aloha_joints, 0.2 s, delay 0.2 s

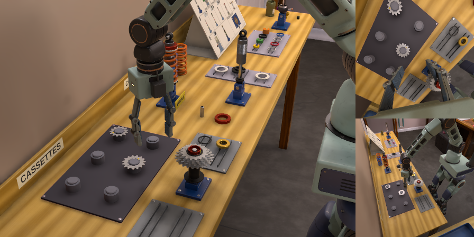R joints -20 38 -21 106 19 41 29, 510 31 136, -1 -1 -100, -64 -76 1, 73. Torso joints 429. Base. Camera 68 949 806, 32 -79 -53, -93 -38 0
[-0.351, 0.660, -0.364, 1.842, 0.333, 0.708, 0.500, 0.53, 0.429, 0.000, 0.000, 0.000]

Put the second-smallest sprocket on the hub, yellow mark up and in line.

[-0.247, 0.878, -0.271, 1.604, 0.311, 0.706, 0.320, 0.53, 0.429, 0.000, 0.000, 0.000]
